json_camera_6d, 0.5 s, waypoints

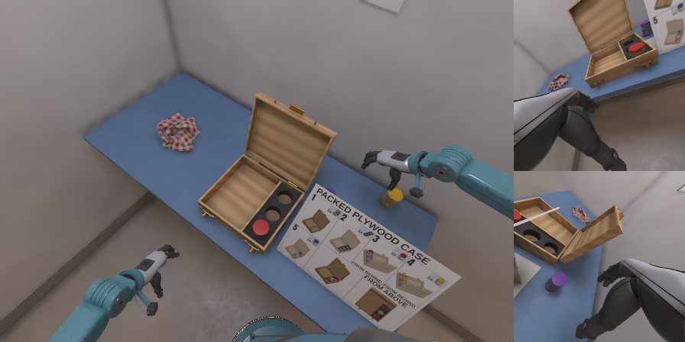R 379 15 818, 2 50 87, -60 -69 41, 84, tips 15 -3 124, 22 96 125, 4 97 126. L -265 303 775, 11 59 80, -20 80 -56, 96, tips 15 12 123, 21 -106 124, 4 -106 125. Base. Camera 922, 6 -54 -84
{"right": {"position": [0.379, 0.015, 0.818], "rotation": [-0.801, 0.526, -0.286, -0.599, -0.691, 0.405], "gripper": 0.084, "thumb": [0.015, -0.003, 0.124], "index": [0.022, 0.096, 0.125], "middle": [0.004, 0.097, 0.126]}, "left": {"position": [-0.265, 0.303, 0.775], "rotation": [0.975, 0.096, -0.202, -0.195, 0.805, -0.561], "gripper": 0.096, "thumb": [0.015, 0.012, 0.123], "index": [0.021, -0.106, 0.124], "middle": [0.004, -0.106, 0.125]}, "base": [0.000, 0.000, 0.000]}

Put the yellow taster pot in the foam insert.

{"right": {"position": [0.528, 0.064, 0.953], "rotation": [-0.759, 0.592, -0.272, -0.651, -0.675, 0.348], "gripper": 0.084, "thumb": [0.015, -0.003, 0.124], "index": [0.022, 0.096, 0.125], "middle": [0.004, 0.097, 0.126]}, "left": {"position": [-0.265, 0.303, 0.775], "rotation": [0.975, 0.095, -0.202, -0.195, 0.804, -0.561], "gripper": 0.096, "thumb": [0.015, 0.012, 0.123], "index": [0.021, -0.106, 0.124], "middle": [0.004, -0.106, 0.125]}, "base": [0.000, 0.000, 0.000]}
